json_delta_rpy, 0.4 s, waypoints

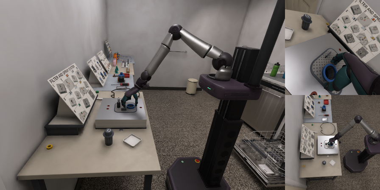R 623 -80 89, 1 1 -100, 97 25 1, 70, tips 15 3 124, 24 89 126, 6 89 126, -10 40 61, -22 40 55. Base. Camera 653 884 589, -11 -91 -40, -99 9 6

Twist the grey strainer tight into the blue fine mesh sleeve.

{"arm": {"position": {"x": 0.0, "y": 0.0, "z": 59.7}, "rotation": {"roll": 0.0, "pitch": -0.1, "yaw": 0.0}, "grip": 0.72, "thumb": {"thumb_x": 0.0, "thumb_y": 1.0, "thumb_z": 0.0}, "index": {"index_x": 0.0, "index_y": 0.9, "index_z": 0.0}, "middle": {"middle_x": 0.0, "middle_y": -0.7, "middle_z": 0.1}, "ring": {"ring_x": 0.0, "ring_y": 0.0, "ring_z": 4.0}, "little": {"little_x": 1.0, "little_y": -1.0, "little_z": 4.0}}}
